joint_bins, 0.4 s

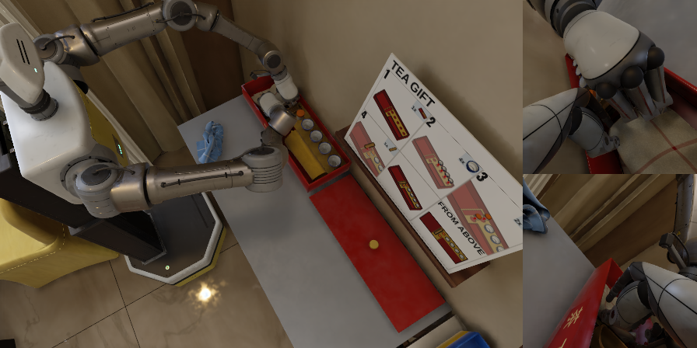R joints 78 36 -115 83 40 17 21, 669 23 44, 25 32 -91, -8 95 30, 7, tips 16 34 134, 17 67 135, 7 47 80, -11 44 71. L joints 90 20 -133 50 -15 28 94, 758 24 44, 24 27 -93, -7 96 26, 8, tips 16 -33 134, 17 -68 136, 7 -47 80, -11 -43 71. Torso joints 760. Base. Camera 333 -672 1169, 14 37 -92, 88 -48 -6

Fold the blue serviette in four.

136 131 123 134 128 127 134 15 128 128 128 128 128 128 128 128 128 128 128 128 131 132 135 132 114 130 139 20 128 128 128 128 128 128 128 128 128 128 128 128 127 128 128 128
